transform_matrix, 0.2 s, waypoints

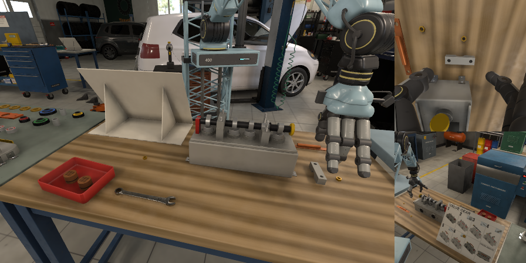R 841 131 108, 0 -1 -100, 91 -41 0, 98, tips 0 -62 176, 30 122 160, 0 59 178, -30 120 162. Base. Camera 1221 -312 394, -87 16 -47, 18 98 0
matrix: 0.406 0.914 -0.003 0.841 0.914 -0.406 -0.008 0.131 -0.009 0.000 -1.000 0.108; gripper: 0.098; thumb: 0.000 -0.062 0.176; index: 0.030 0.122 0.160; middle: 0.000 0.059 0.178; ring: -0.030 0.120 0.162
base: 0.000 0.000 0.000

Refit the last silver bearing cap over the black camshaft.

matrix: 0.406 0.914 0.001 0.840 0.914 -0.406 -0.007 0.130 -0.006 0.003 -1.000 0.080; gripper: 0.099; index: 0.030 0.126 0.156; middle: 0.000 0.060 0.178; ring: -0.030 0.124 0.157
